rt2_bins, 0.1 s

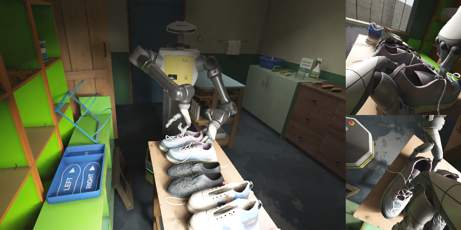R 651 -52 321, 11 -64 -76, -3 77 -64, 57, tips 11 2 134, 16 102 135, 7 47 80, -11 43 71. L 647 80 236, 6 -77 -63, -100 -7 -2, 66, tips 11 -7 134, 28 -89 135, 9 -90 135, -10 -93 131. Base. Camera 1611 -123 869, -90 6 -43, 4 100 5

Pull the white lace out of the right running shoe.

0 128 129 131 114 127 127 106 128 128 128 128 128 128 128 128 128 128 128 128 128 128 128 128 128 128 129 128 128 128 128 128 128 128 128 128 128 128 128 128 128 128
